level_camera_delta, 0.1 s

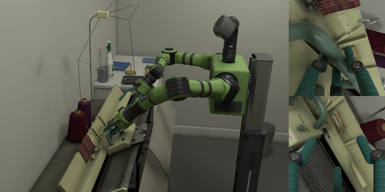R -75 763 1779, -66 68 -32, -74 -67 9, 72. L -152 839 1615, -63 73 27, -74 -67 9, 28. Camera 874, 1 37 93, 100 -2 0

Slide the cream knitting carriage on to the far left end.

R500499497500500500500 L493501428500500500472
